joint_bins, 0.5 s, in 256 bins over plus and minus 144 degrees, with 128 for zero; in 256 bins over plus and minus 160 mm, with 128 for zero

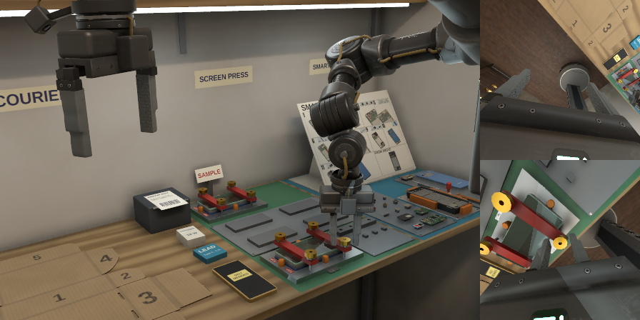R joints 79 23 -114 120 -70 -22 73, 368 -167 905, 0 0 -100, -93 -38 0, 37. L joints 137 38 -133 99 -75 33 141, 516 367 1258, 0 0 -100, 0 -100 0, 110. Torso joints 864. Base. Camera 133 802 1391, 43 -85 -29, -90 -44 -3

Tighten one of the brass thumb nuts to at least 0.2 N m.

131 127 126 130 129 129 92 87 128 128 128 128 128 128 128 255 128 128 128 128
